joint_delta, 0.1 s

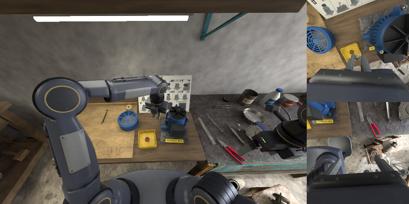R joints -28 -40 -24 114 -36 104 1, 173 -380 1172, 0 0 -100, 0 -100 0, 104. L joints -25 37 20 90 -28 72 33, 415 -31 1072, 0 0 -100, -38 -92 0, 19. Torso joints 561. Base. Camera 51 -4 1575, 69 -2 -73, -3 -100 0

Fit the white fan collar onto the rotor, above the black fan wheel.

R500500499500500500500500 L454542516388503579467490 B500500500
